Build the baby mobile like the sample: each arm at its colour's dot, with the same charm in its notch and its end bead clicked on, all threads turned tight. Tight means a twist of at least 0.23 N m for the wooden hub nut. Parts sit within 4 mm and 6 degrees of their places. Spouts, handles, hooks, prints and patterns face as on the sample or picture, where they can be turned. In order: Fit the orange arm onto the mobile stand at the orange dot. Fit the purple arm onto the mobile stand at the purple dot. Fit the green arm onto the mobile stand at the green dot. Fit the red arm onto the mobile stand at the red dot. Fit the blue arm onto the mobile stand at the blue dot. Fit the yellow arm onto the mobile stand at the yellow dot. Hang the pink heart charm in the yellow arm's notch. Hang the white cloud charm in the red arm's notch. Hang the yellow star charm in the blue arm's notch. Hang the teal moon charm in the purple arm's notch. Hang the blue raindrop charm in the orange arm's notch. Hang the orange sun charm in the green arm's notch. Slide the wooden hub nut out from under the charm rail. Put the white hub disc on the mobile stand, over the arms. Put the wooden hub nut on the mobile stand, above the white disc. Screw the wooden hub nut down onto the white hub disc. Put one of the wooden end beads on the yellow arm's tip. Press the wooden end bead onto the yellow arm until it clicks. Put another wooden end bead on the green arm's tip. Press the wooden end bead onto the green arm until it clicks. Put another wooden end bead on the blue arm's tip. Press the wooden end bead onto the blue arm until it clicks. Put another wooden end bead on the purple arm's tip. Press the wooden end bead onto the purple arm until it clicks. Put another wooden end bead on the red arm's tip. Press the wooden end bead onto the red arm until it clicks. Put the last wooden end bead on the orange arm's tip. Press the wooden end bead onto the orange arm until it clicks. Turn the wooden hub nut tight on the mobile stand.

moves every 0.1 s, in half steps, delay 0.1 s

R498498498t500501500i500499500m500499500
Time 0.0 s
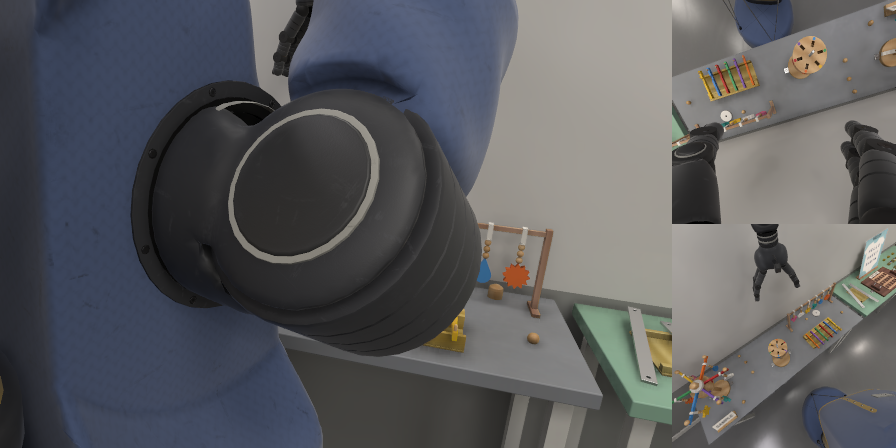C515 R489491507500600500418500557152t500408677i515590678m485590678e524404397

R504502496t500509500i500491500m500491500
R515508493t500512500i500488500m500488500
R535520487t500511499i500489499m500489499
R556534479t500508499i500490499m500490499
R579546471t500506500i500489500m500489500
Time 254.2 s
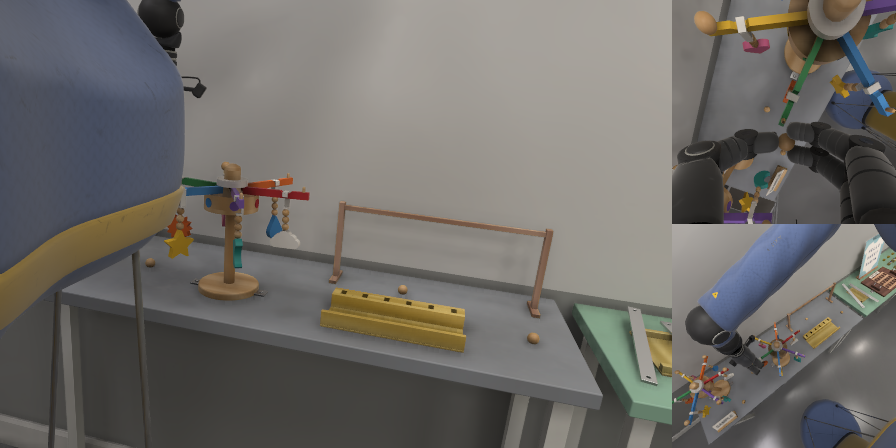C515 R414541492496600501511501401008t500483658i515512659m485515660e512414458

R498498498
hold
hold
Ri500499501m500497499
hold
hold
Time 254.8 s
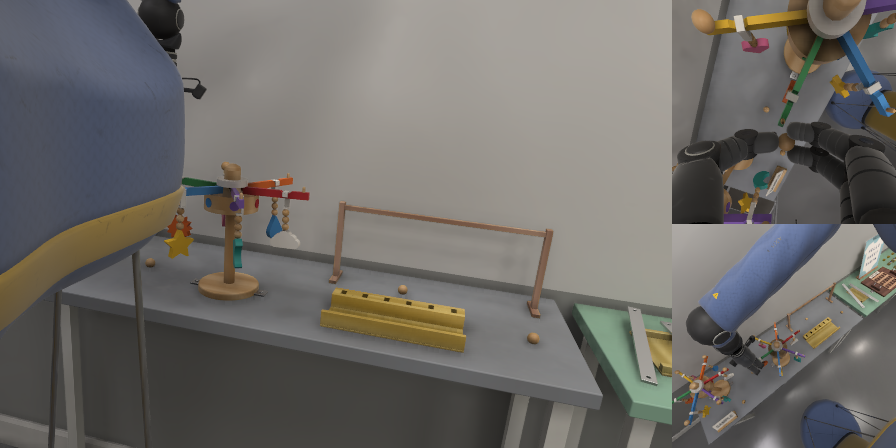C515 R414541492496600501511501401008t500483658i515512660m485515660e512414458

R500500500
R504502500
R510504503
R514506505
R514506505
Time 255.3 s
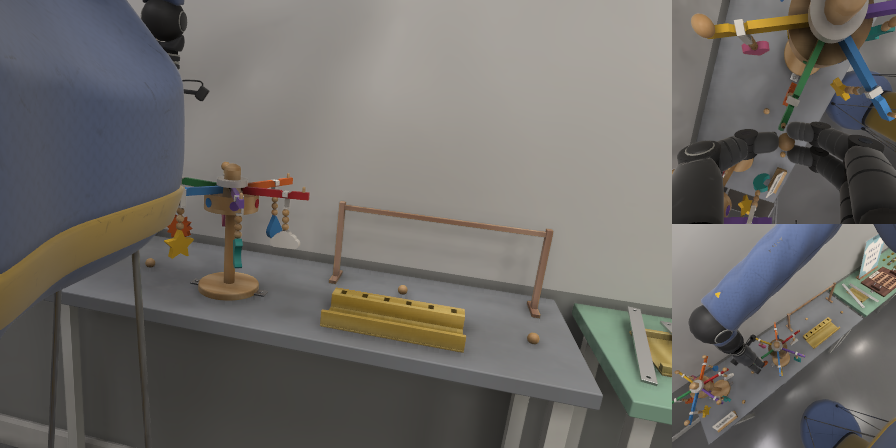C515 R416543493496600501511501401008t500483658i515512660m485515660e514415458

R510508505
R504508502
R500508502
R498508500
R496508498e496504502
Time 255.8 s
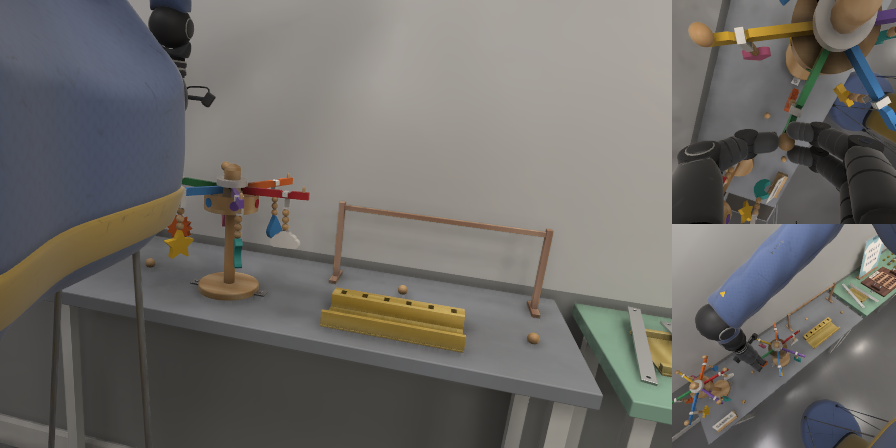C515 R418545494496600501511501401008t500483658i515512660m485515660e515417458

R496506498
R498504500
hold
hold
hold
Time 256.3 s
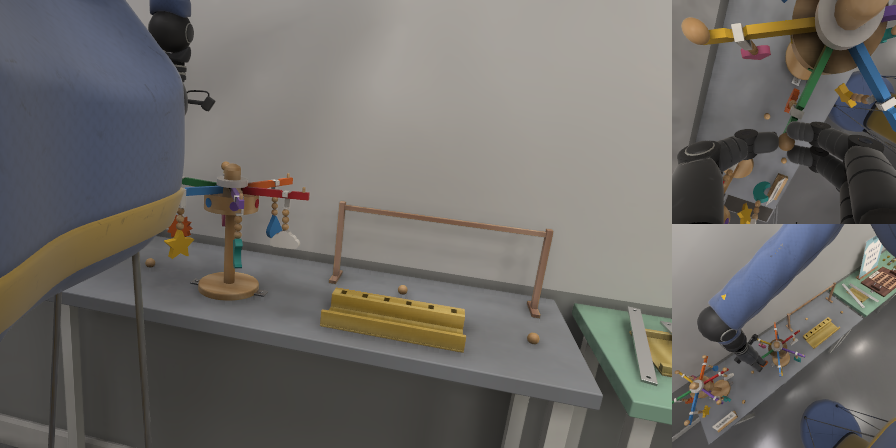C515 R418547494496600501511501401008t500483658i515512660m485515660e514417458

hold
hold
hold
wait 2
R496498498t500501499m500499499
Rt500501500i500499500m500499500
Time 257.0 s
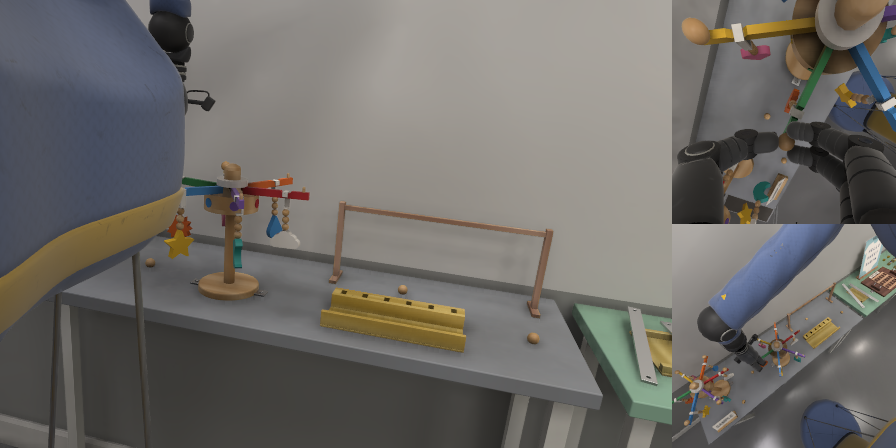C515 R418547494496600501511501401008t500483658i515512660m485515660e514417458

Rt500498500i500502500m500502500
Rt500497500i500503500m500503500
Rt500496500i500505500m500504500
Rt500495500i500509500m500506500
Rt500497500i500507500m500504500
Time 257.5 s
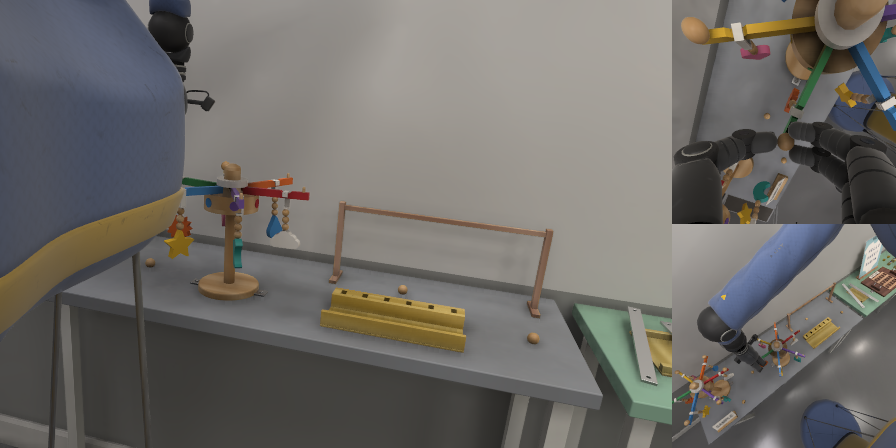C515 R418547494496600501511501401014t500480658i515515660m485518660e514417458

hold
hold
hold
R498496498500498500500
R498492498500492500500
R498488498500480498500
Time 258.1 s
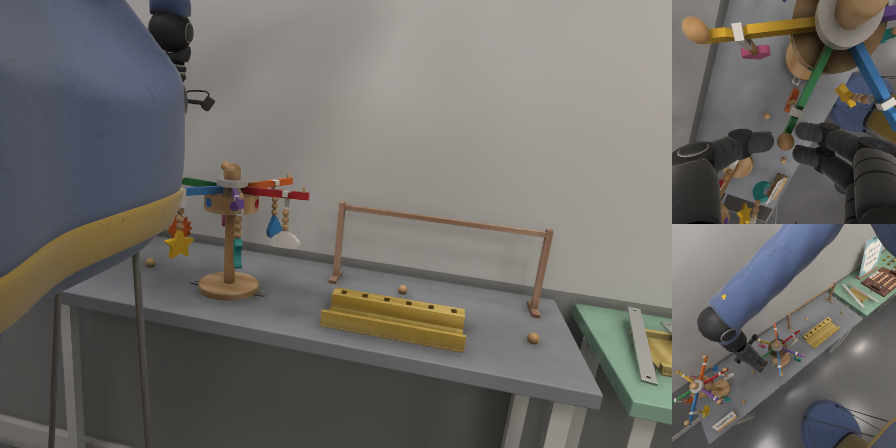C515 R418547494496600501512501401022t500477658i515522660m485522660e514417458

R498482498500466498500
R500478496500450498500
R505478494500434498500
R509480491500424496500e487456491
R513486487502418496500e487456489
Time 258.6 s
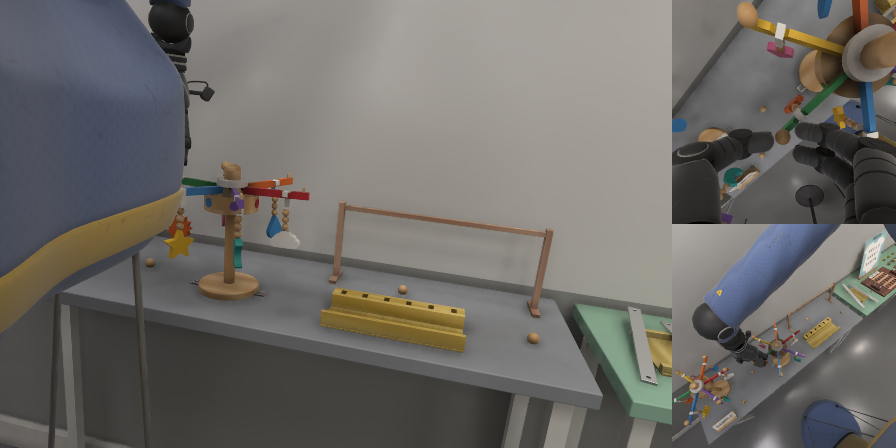C515 R419542493498600500553501415022t500477658i515522660m485522660e513411457

R513494487502424496500e493466491
R515502487500440498500e497480494
R511506491500460498500e498492498
R505512494500478498500e500504502
R498516496500490500500e500510504
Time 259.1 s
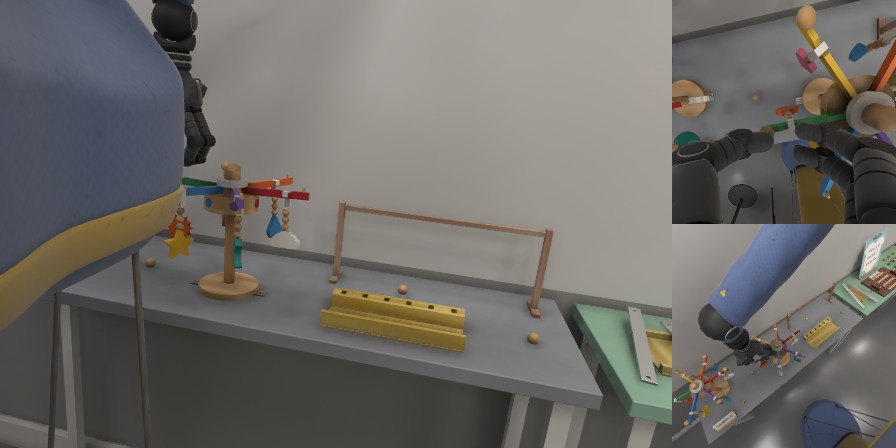C515 R423542490500600500589500454022t500477658i515522660m485522660e511402454

R498520498e499518506
R498524496
R500528496t500499503
R502530496
R504530496t500497507
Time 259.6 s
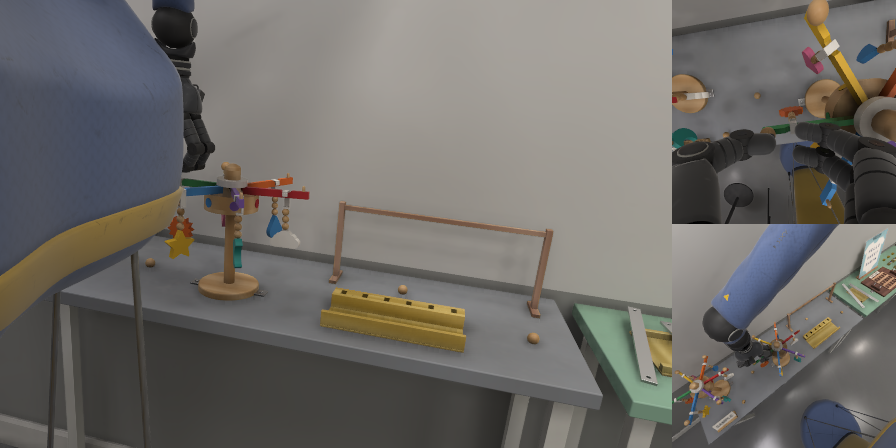C515 R422545491499600501590502457019t500480653i515522660m485522660e511404455

R504530496t500496509
R505528494t500495510
R506522495t500494511
R506512495t500493512
R505500494t500492512
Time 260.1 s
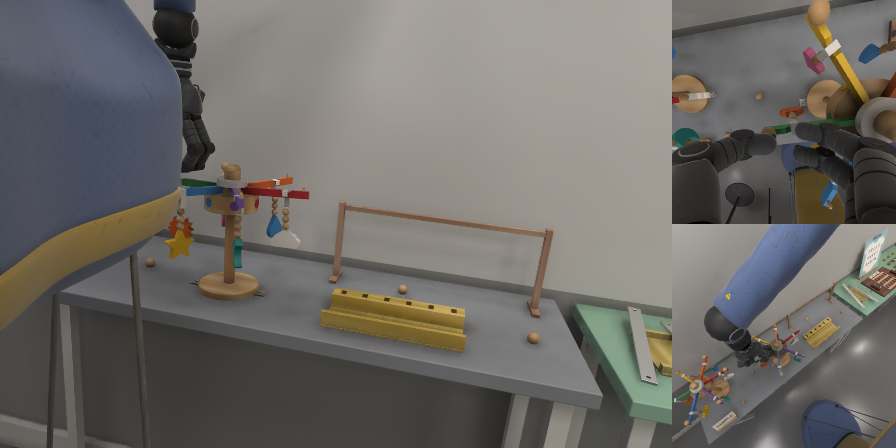C515 R422545491498600501590503457019t500480654i515522660m485522660e512405455

R503490494t500492511
R500484496
R498480498
R494480497t500495503
R494482497t500498500
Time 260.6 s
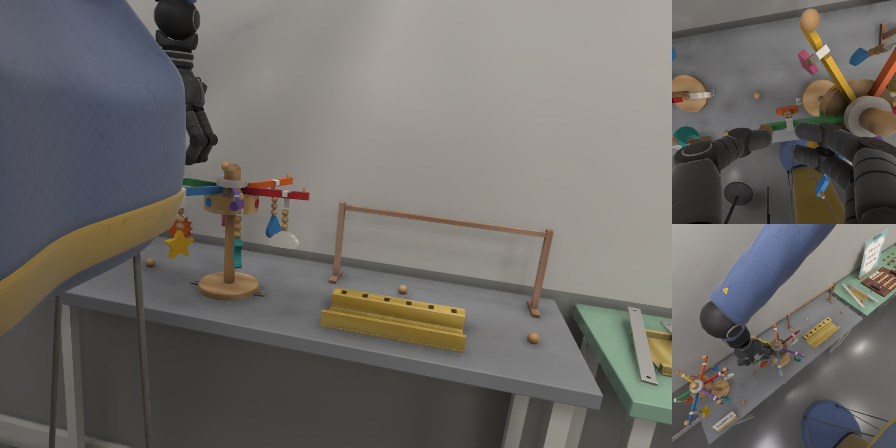C515 R423541491499600500590501457026t500473665i515522660m485522660e512402454

R496486498t500503495
R500490498t500505494
R500494498t500504495
Rt500502497
hold
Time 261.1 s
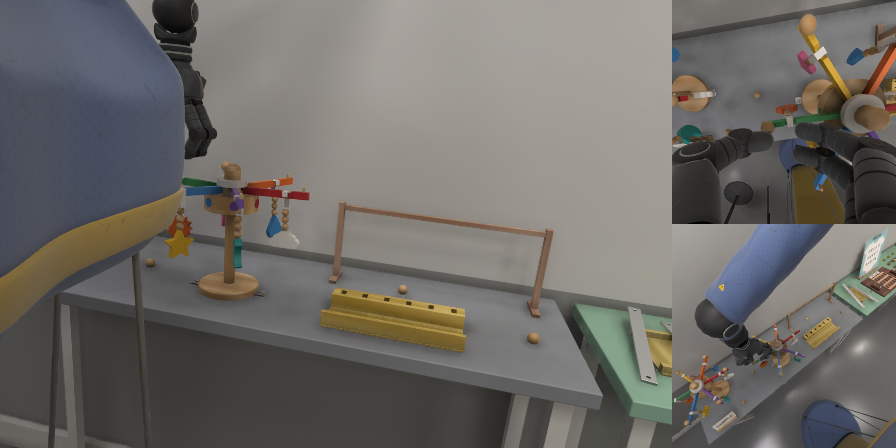C515 R423538490500600500590500457022t500477659i515522660m485522660e512400453

hold
hold
hold
R484496497500510500500t500498500i500502500m500503500
R466494497498522500500
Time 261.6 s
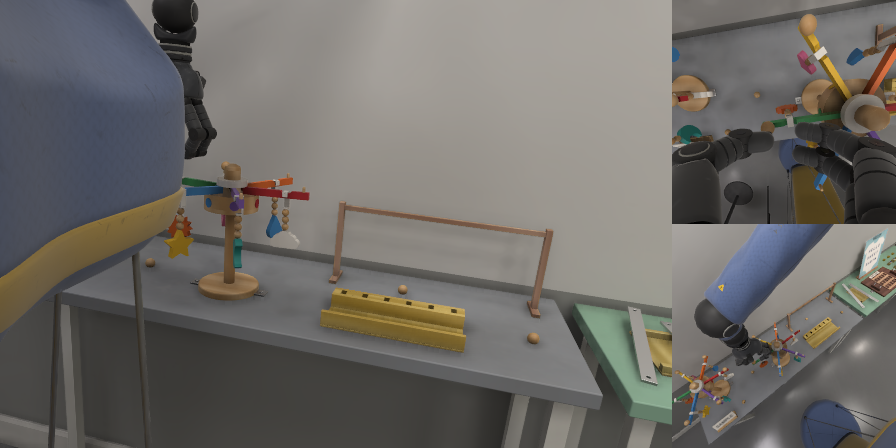C515 R423538490500600500590500456022t500477659i515522660m485522660e512400453

R442498495494538501500t500498500m500502500e462522519
R422508495492556503500
R410530494490572505500
R406552492489580507500
R414576493489584507500
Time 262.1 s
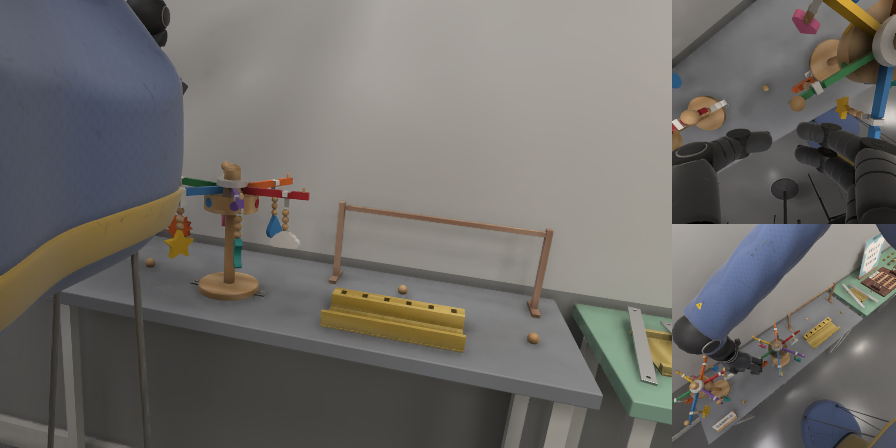C515 R403544489495600493553497415026t500475659i515523660m485524660e501414460

R420592493491586509500
R424600491495586512500e498628522
R424602491497586514500e501630514
R425602489499586514500e497636510
R427602490501584514500e494636503
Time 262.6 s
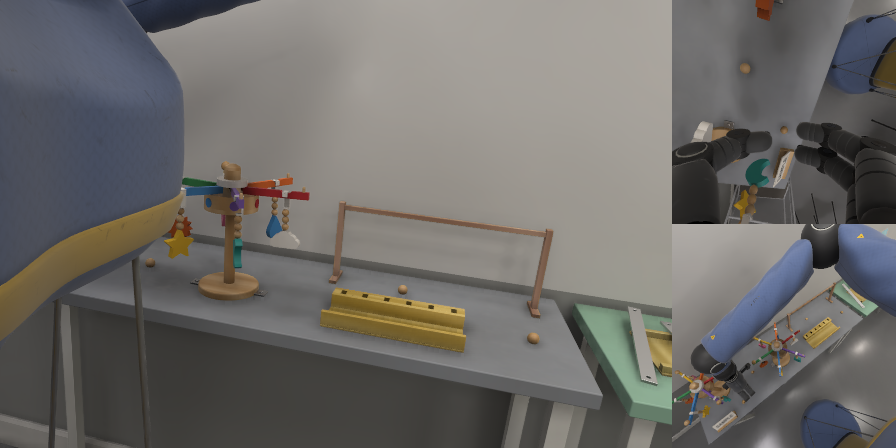C515 R384567488482598495486493401026t500475659i515524660m485524660e498440466

R432592492503578514500e486620499
R440588493505568512500
R454568494505550508500
R468546497503532506500
R482528498
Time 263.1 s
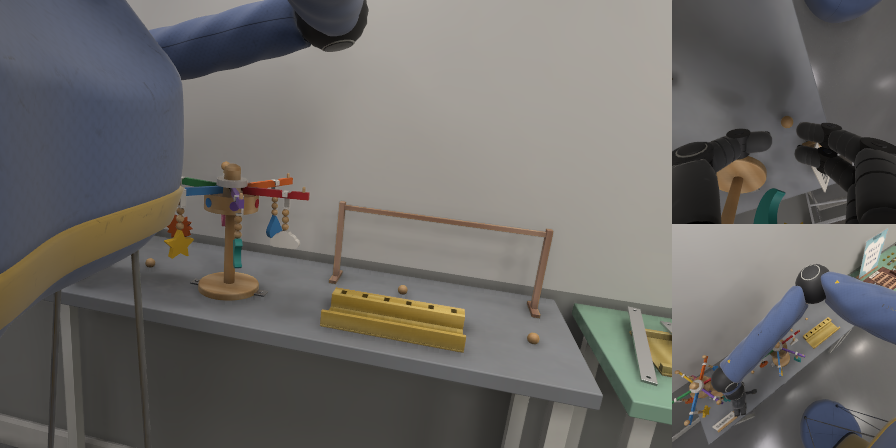C515 R368590486474596510432489427026t500475659i515524660m485524660e492471465

R492518499502504500500
R498508502
R498506500
hold
hold
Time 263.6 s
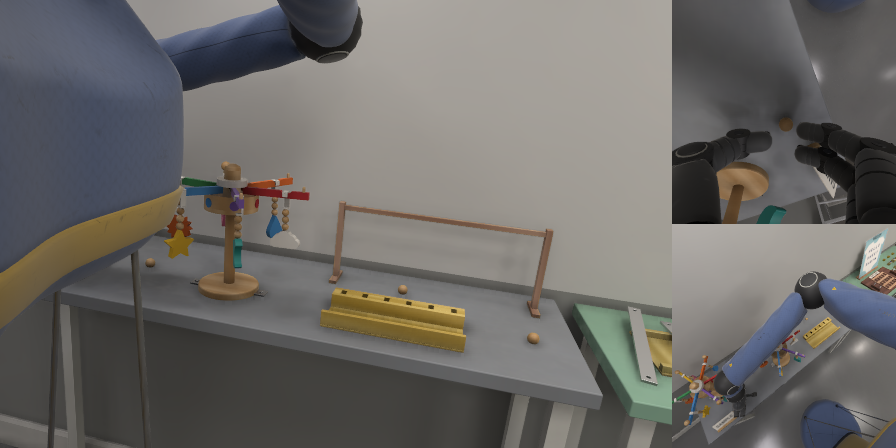C515 R367593487474596512431490429026t500475659i515524660m485524660e491474465

hold
R498502498
R496508498
R494516497
R492520499
R490524501
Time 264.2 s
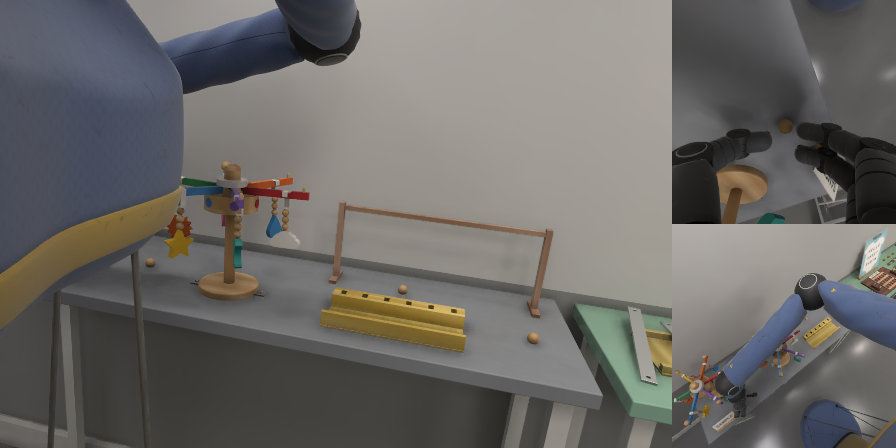C515 R367595487474596512431490429026t500475659i515524660m485524660e490475465

R490524501t500505500i500495500m500496500
R494518499t500506500m500495500
R496510500i500494500m500495500e496506500
R498504500t500503500i500494500m500495500e500500500
Rt500503500i500495500m500495500
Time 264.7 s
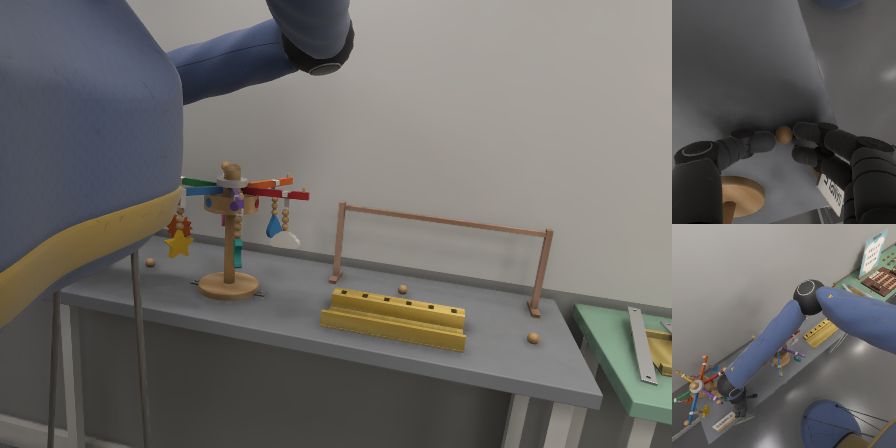C515 R365600487474596511431490429017t500480659i515519660m485520660e488479465

Rt500499500i500499500m500495500
Rt500498500i500501500m500495500
Rm500495500
Rm500495500
Rm500495500
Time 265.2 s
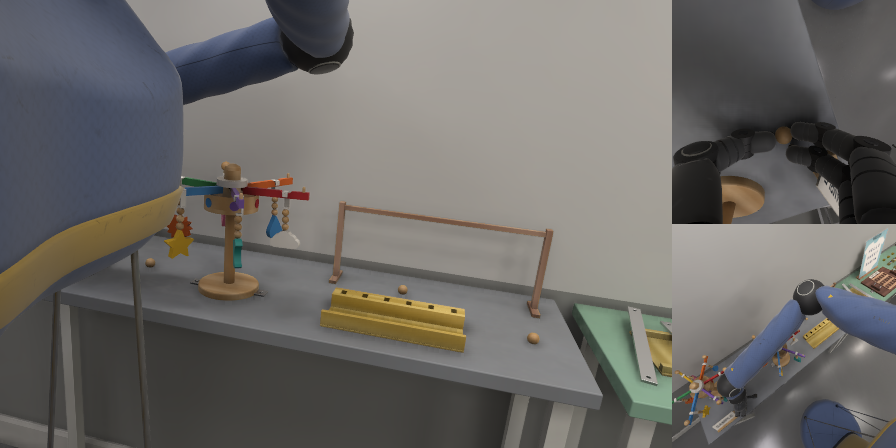C515 R365601487474596511431490429013t500479659i515517659m485513660e488479465

Rt500502499m500500499
Rt500504499i500498500m500499499
hold
Rt500503499
hold
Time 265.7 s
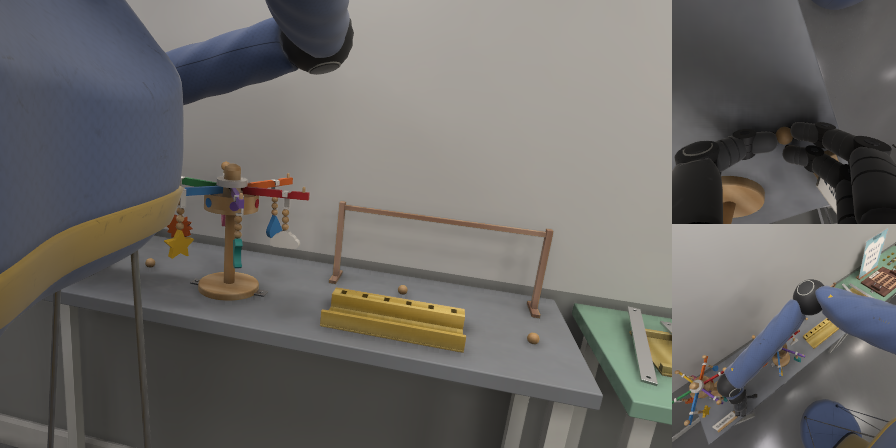C515 R365601487474596511431490429009t500482658i515517659m485509659e488479465

R500494498t500502499m500499500
R502486498
R504474496i500497499
R515458491500496500500
R527444484500490500500t500502500
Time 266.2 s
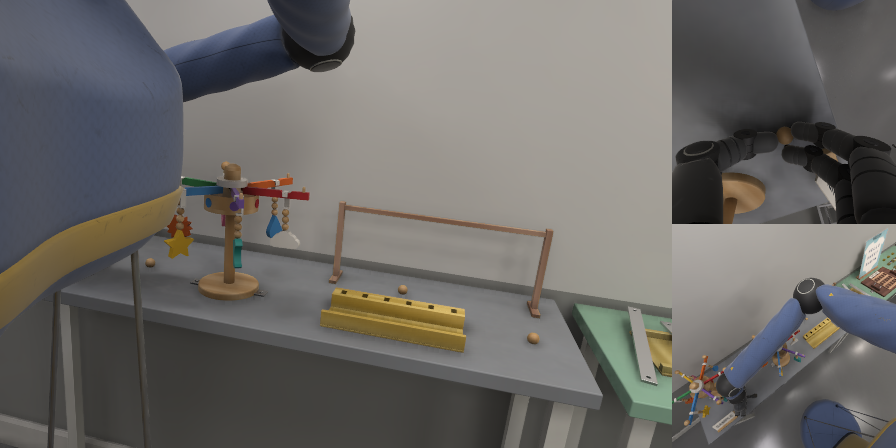C515 R366597487474596512431490428008t500482658i515517660m485508659e490476465

R546430476500482502500e562446499
R561422465500474502500
R574416460500466502500
R580414455498462500500
R584412453498460500500t500502499i500497499
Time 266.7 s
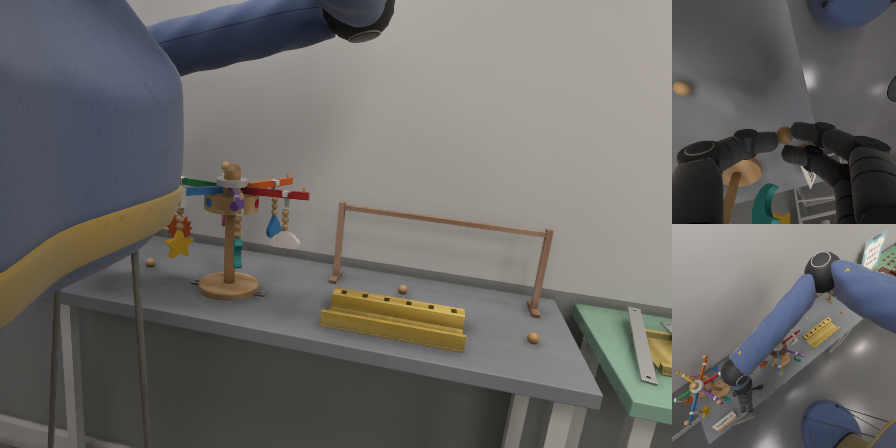C515 R379580480471595507445490417007t500482659i515517660m485508659e506463464

R582412453498460500500i500496499m500499500e591426474
R582414453498460502500e587422467
R582412453496460502500t500503499e583424463
R584412453496460500500
R580414455496460500500
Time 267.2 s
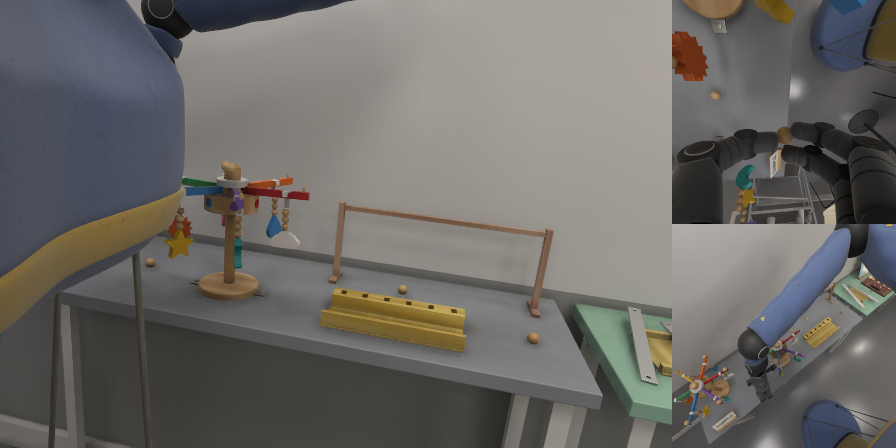C515 R401558468469595497478489403007t500482659i515516660m485507659e530443456

R572424460496464500500
R563434465498468500500
R547458472498476500500
R528478482496484500500
R511496491
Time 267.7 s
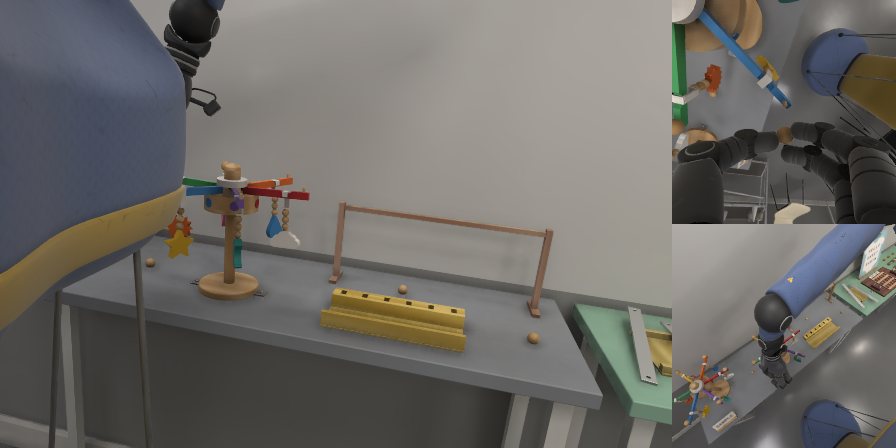C515 R420539457471595486508488401007t500483659i515516660m485507659e547428446

R502506498t500502499
R498508498500498498500
R498504498
hold
hold
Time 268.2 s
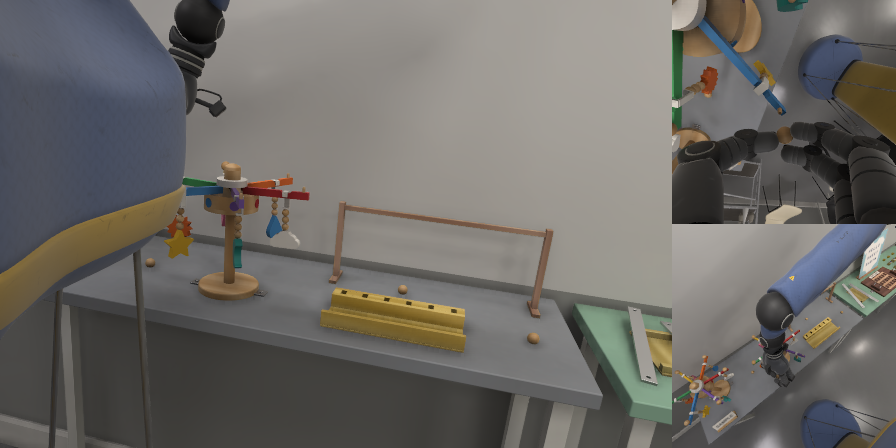C515 R422541457472595485511487401007t500482659i515516660m485507659e547429446

hold
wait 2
R500500500
R504502502
R508504505e513500493
R512508505e511502493
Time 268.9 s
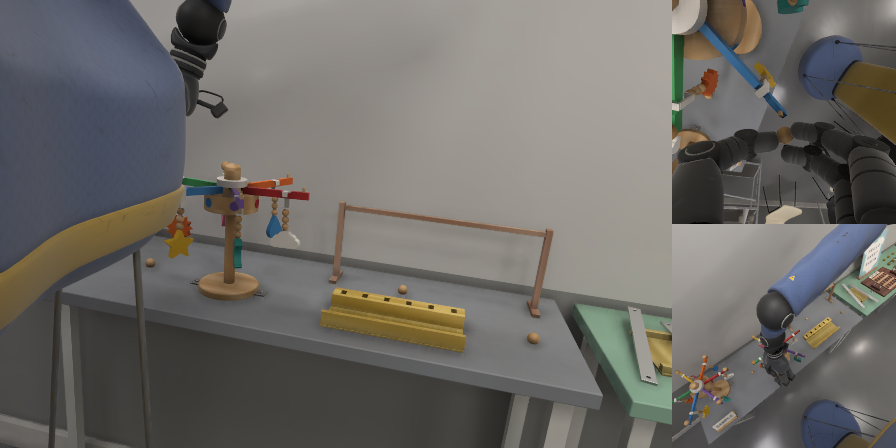C515 R423541457472595485511487401007t500482659i515516660m485507659e548429445

R512508503e511504493
R508508503
R504508502
R500510500
R498510498
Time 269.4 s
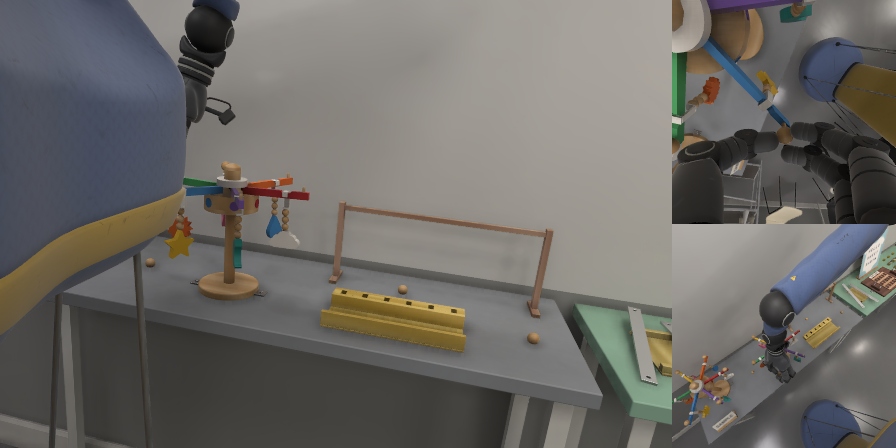C515 R425544458472595485511487401007t500483659i515516660m485507659e549430445

R498510498
R496508498
R496506498
hold
hold
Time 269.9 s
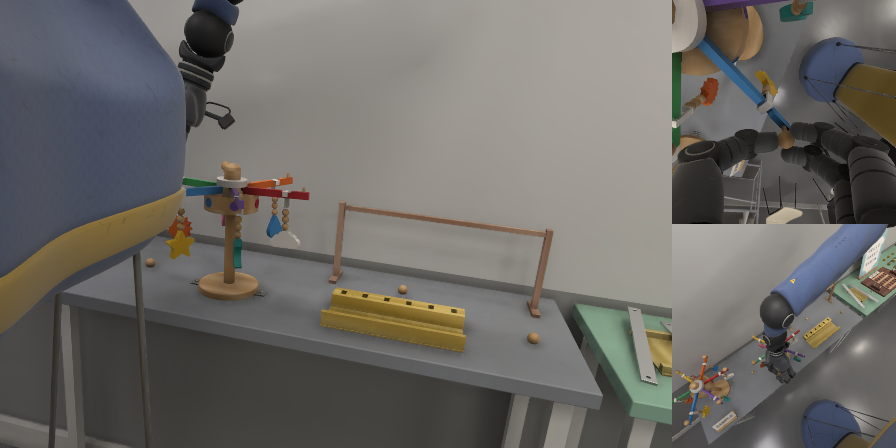C515 R425545458472595485511487401006t500483658i515516660m485507659e549431445

hold
hold
hold
hold
R498500498
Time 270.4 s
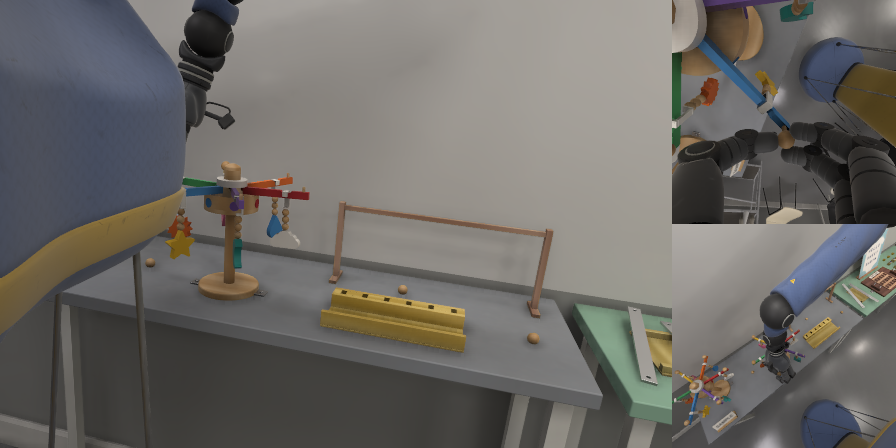C515 R425545458472595485511487401006t500483658i515516660m485507659e549431445

R498498498
R496492498
R492490497500498500500
R478498494502494498500
R463510491503488494500
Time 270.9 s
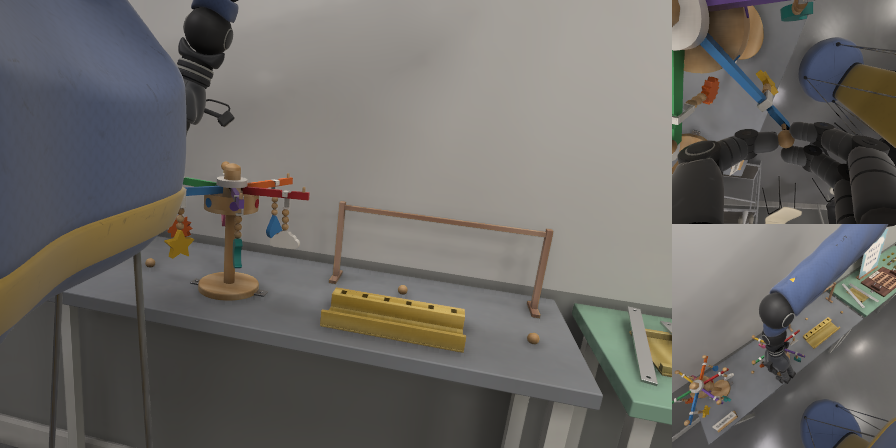C515 R425544458472595485512487401006t500483659i515516660m485507659e549431445

R445528489505480492500
R433546490507474491500
R432562494507472491500e395516551
R436570502509472491500
R442572515509476491500i500497498
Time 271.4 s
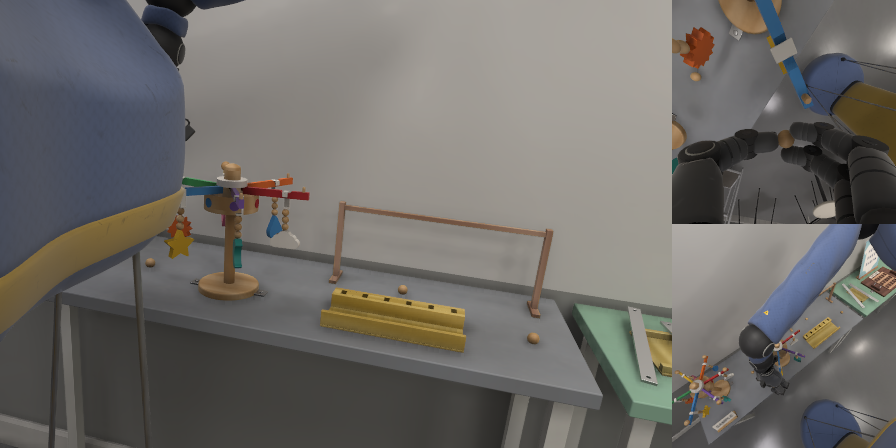C515 R408558457484597485533491406006t500483659i515516660m485507659e522433458

R448574526509478493500
R451574536509478493500
R454570546511476493500t500502499
R457566557510476495500e414524519
R459564561510476495500
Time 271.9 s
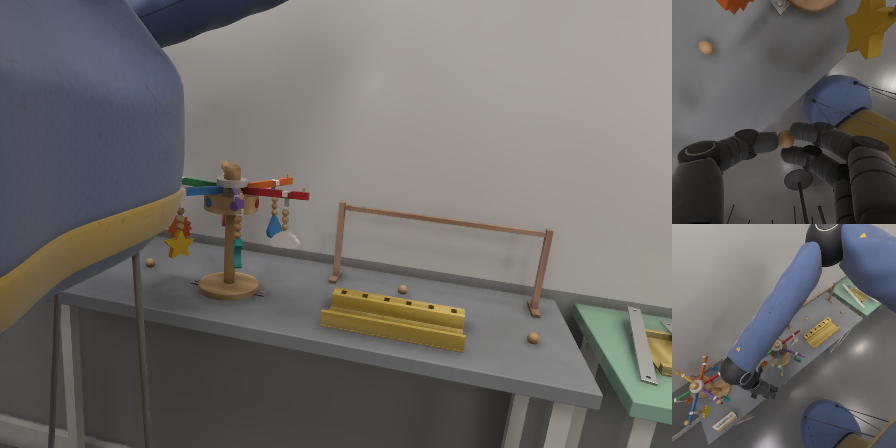C515 R397576466492599488551494414006t500483659i515516660m485507659e502441465

R462564563512474495500
R465564561513472493500
R471562554512474495500
R474556544512476497500
R485546531510482497500
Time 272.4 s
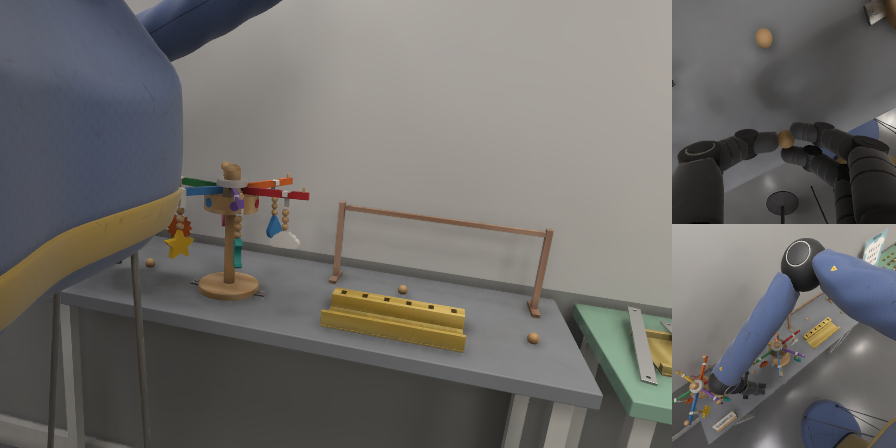C515 R389593482499600496569498428006t500483659i515516660m485507659e481447468

R492534517508490499500
R497524508506496501500
R498516500502498500500m500501501
R500508498
R500504498t500501500
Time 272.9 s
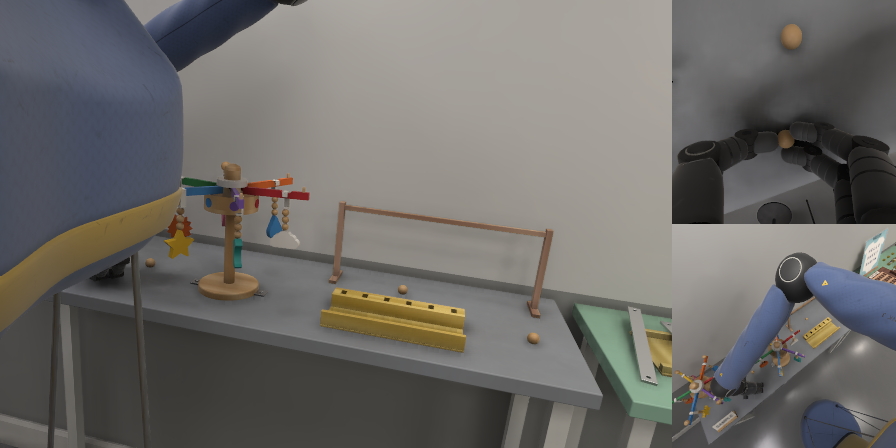C515 R387601486500600500575500433006t500483659i515515659m485507659e474453468

Rt500501499
hold
Rt500502499
hold
Rm500499500
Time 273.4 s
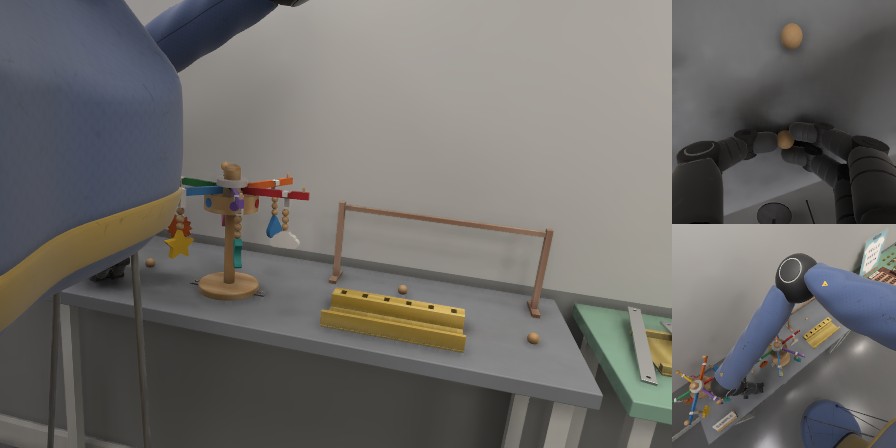C515 R387601486500600500575500433006t500483658i515515659m485508660e474453468

hold
Ri500498500m500500499
Rt500501500i500499500m500501500
Rt500499500i500501500
Rt500498500i500502500m500503501
Rt500496500i500504500m500504501
Rt500495500i500505500m500505500
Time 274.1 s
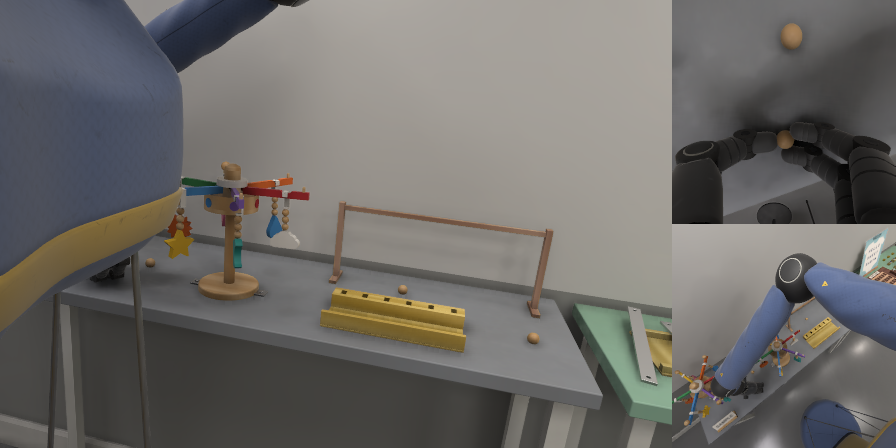C515 R387602486500600500575500433009t500481658i515517659m485509660e474453468

Rt500492500i500508500m500516500
Rt500492500i500505500m500516500
Rt500493502i500502501m500510501
Rt500496501m500502501
hold
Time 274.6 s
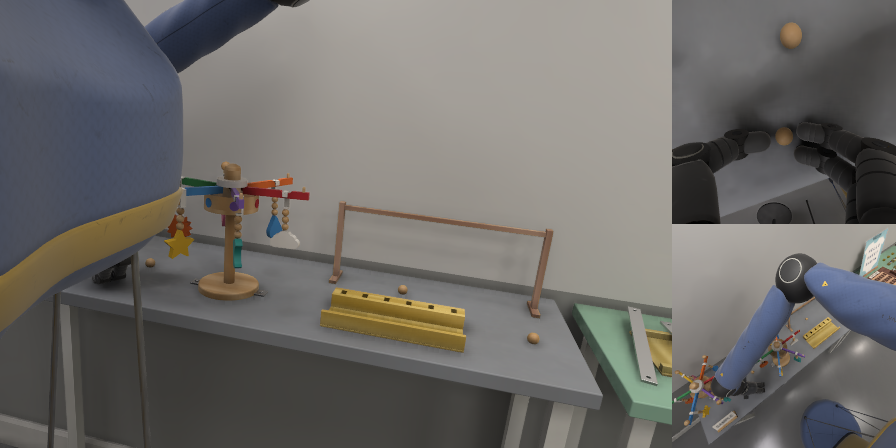C515 R387602485500600500575500433029t500472658i515524659m485524660e474453468

Rt500499500m500499500
hold
Rt500503500i500499500m500499500
Rt500505499i500498499m500498499
Rt500505499
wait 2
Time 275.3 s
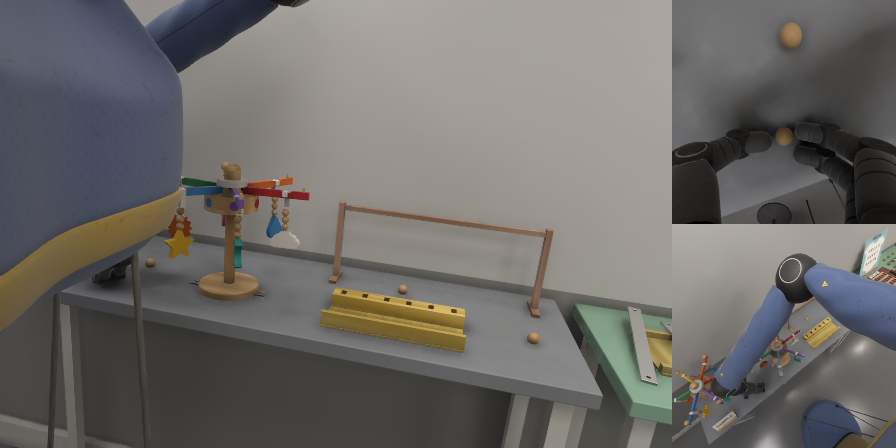C515 R387602486500600500575500433024t500475658i515522659m485522659e474453468

Rt500500501i500502501m500501501
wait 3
R500494498t500499500i500501500m500502500
R500490498
R500480498500502500500
R500474498500506500500
R500472500500520500500e510492501
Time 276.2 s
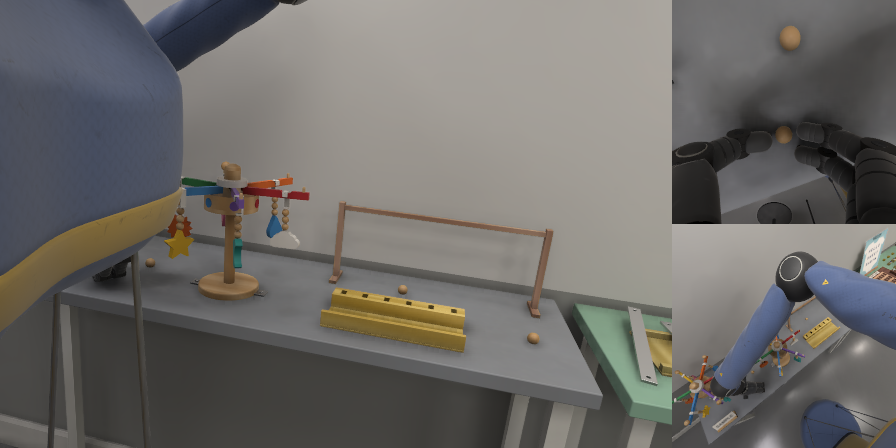C515 R387600485500600500574500433026t500475658i515524660m485524660e475452468

R498476500498536502500e516502501
R500482502496556504500
R502490502496572504500
R502494502496582504500
R504496502496586504500
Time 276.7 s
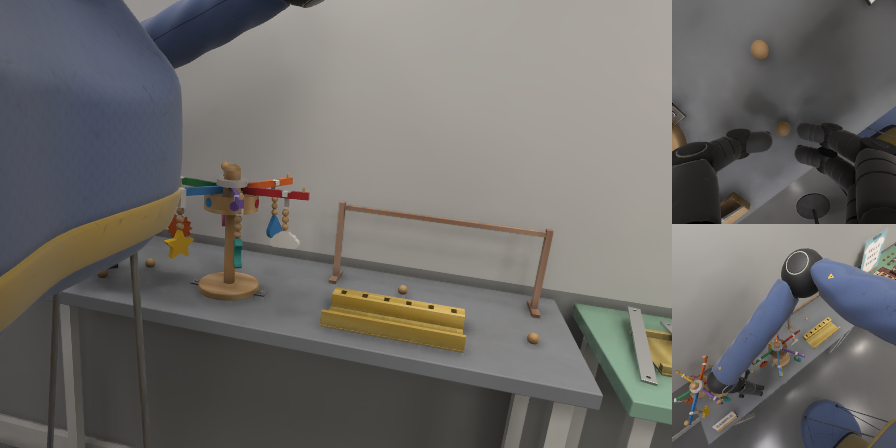C515 R387595486498600498543499410027t500475658i515524660m485524660e481454468

R502496500497588506500e543546494
R502496500499588506500
R500496500499588506500
R502498500499588506500
R500496500501588506500e535542489
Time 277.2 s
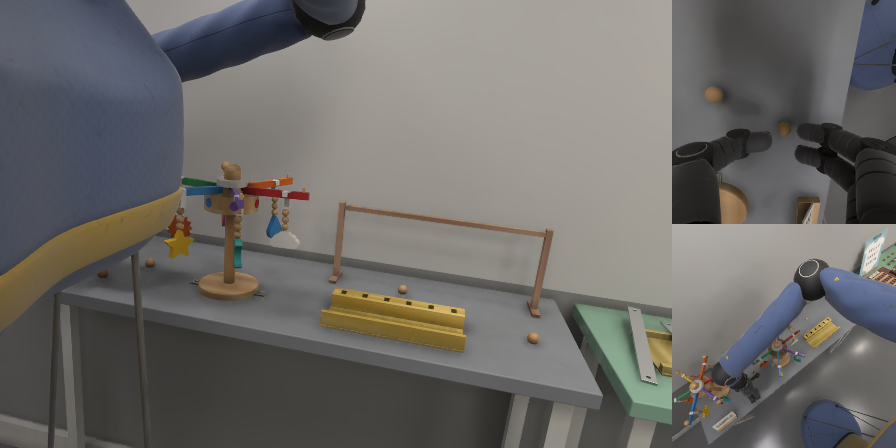C515 R388594487491600501457497410027t500475658i515524660m485524660e495469465

R502496500503588506500
R500496500504588504500
R498496500504588504500
R498498500504580504500e496526496
R498498500506568503500
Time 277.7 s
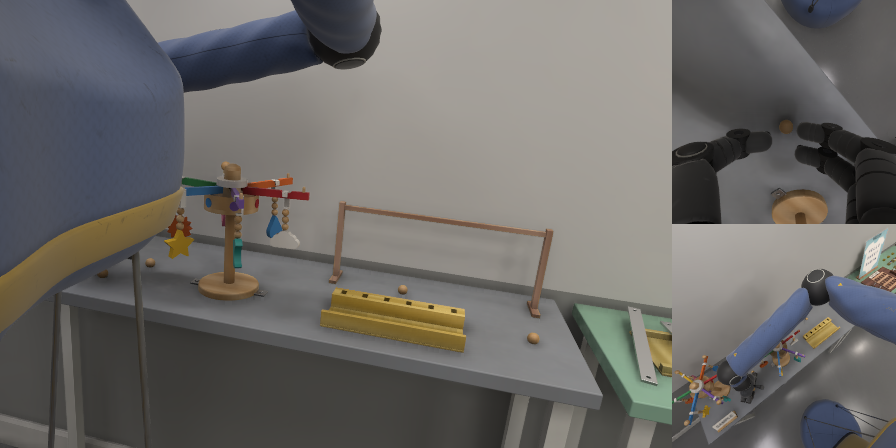C515 R389593487490599510408495461027t500475658i515524660m485524660e499477463

R498496500504548500500e486490505
R498498498502530500500e483470509
R498498500502514500500
hold
R498498498
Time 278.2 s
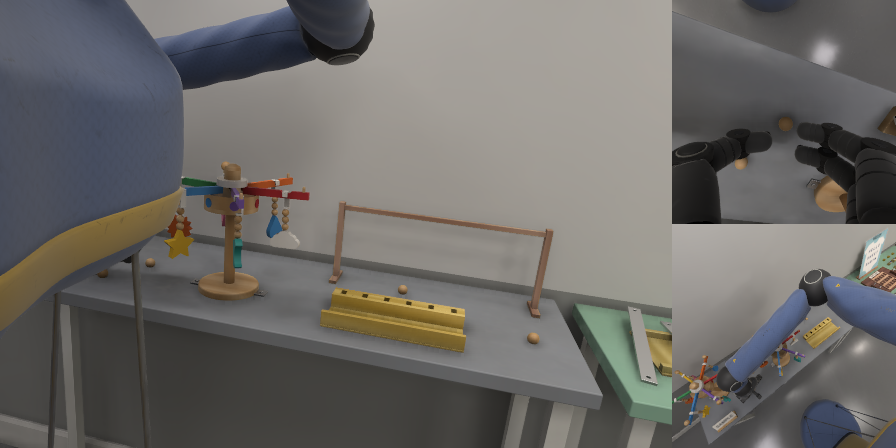C515 R389593488494599516400494500027t500475658i515524660m485524660e496474464

R500498498500500500500
hold
R498498498
hold
hold
R498500498496500498500
